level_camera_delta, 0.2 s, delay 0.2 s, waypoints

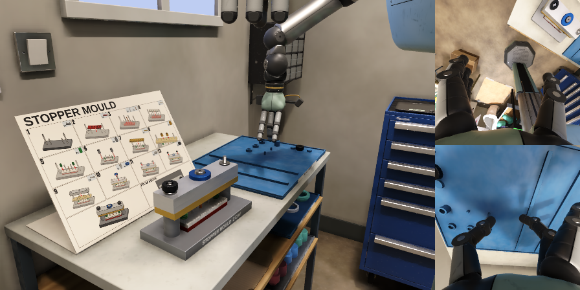R 188 315 1088, 0 100 -2, -31 -2 -95, 42, tips 0 -31 144, 23 102 129, 0 29 146, -23 103 129. L 45 -28 399, 0 100 0, 15 0 99, 126, tips 0 76 145, 23 -74 147, 0 -74 147, -23 -74 147. Base. Camera 418, 0 31 95, 100 -1 0

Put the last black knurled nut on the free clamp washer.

R574516571499481500501t500500500i500499501m500500500r500500500 L500500500 B500500500
